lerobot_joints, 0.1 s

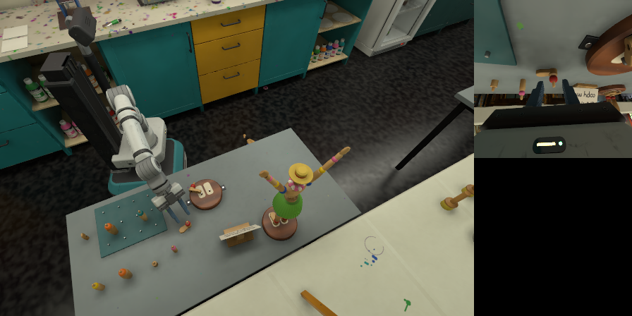R joints 68 24 77 17 38 -25, 361 -651 773, 41 -54 -73, 80 60 0, 37. Torso joints 55. Base. Camera 525 -1020 1662, 7 57 -82, 99 -11 1
{"j1.pos": 68.4, "j2.pos": 24.4, "j3.pos": 77.2, "j4.pos": 17.1, "j5.pos": 37.8, "j6.pos": -25.4, "grip.pos": 34, "t1.pos": 54.8, "forward.pos": 0.0, "left.pos": 0.0, "turn_left.pos": 0.0}

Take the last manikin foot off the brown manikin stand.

{"j1.pos": 67.8, "j2.pos": 20.4, "j3.pos": 78.5, "j4.pos": 12.8, "j5.pos": 41.5, "j6.pos": -27.6, "grip.pos": 32, "t1.pos": 54.7, "forward.pos": 0.0, "left.pos": 0.0, "turn_left.pos": 0.0}
